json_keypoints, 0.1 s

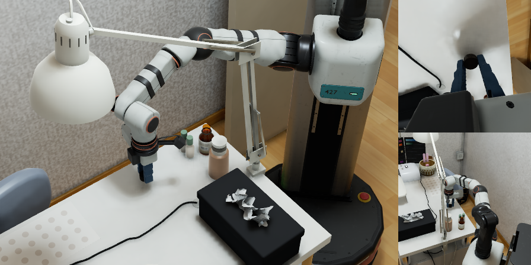R 419 -496 42, 1 -1 -100, -80 -60 0, 26. Camera 1530 -209 1348, -70 -9 -71, -13 99 0
{"arm": {"points": [418.1, -495.4, 161.7, 437.3, -482.3, 41.7, 400.3, -509.9, 41.6]}}

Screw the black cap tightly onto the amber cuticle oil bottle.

{"arm": {"points": [397.7, -491.5, 164.8, 405.3, -485.6, 44.8, 389.3, -497.6, 44.9]}}
